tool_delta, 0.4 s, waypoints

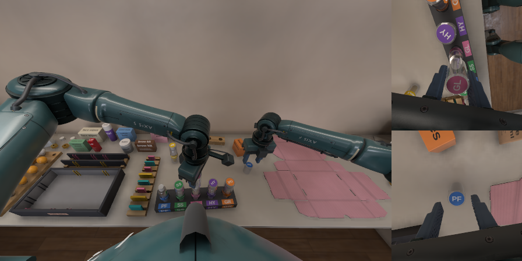R 246 481 347, 0 100 0, 100 0 6, 48. L -1 403 217, -1 100 0, -44 0 -90, 33. Base. Head 0 41. Camera 1408, 0 66 75, 100 0 0

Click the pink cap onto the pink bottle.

R500500500 L499497513499498500497 B500500500
